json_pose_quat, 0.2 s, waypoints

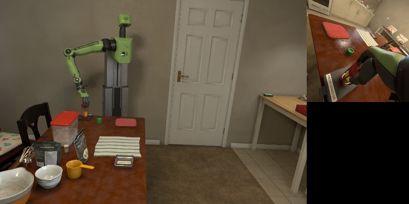R 261 -412 128, 2 0 -100, 97 23 2, 49, tips 20 13 125, 21 77 125, 4 79 125, -13 74 121. Base. Camera 2306 -872 773, -84 47 -28, 47 88 6
{"arm": {"position": [0.261, -0.412, 0.128], "rotation": [0.010, 0.620, 0.785, 0.005], "gripper": 0.049, "thumb": [0.020, 0.013, 0.125], "index": [0.021, 0.077, 0.125], "middle": [0.004, 0.079, 0.125], "ring": [-0.013, 0.074, 0.121]}, "base": [0.000, 0.000, 0.000]}

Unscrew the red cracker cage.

{"arm": {"position": [0.260, -0.414, 0.128], "rotation": [0.021, 0.577, 0.817, 0.009], "gripper": 0.034, "thumb": [0.017, 0.038, 0.120], "index": [0.021, 0.061, 0.122], "middle": [0.004, 0.070, 0.124], "ring": [-0.013, 0.071, 0.121]}}
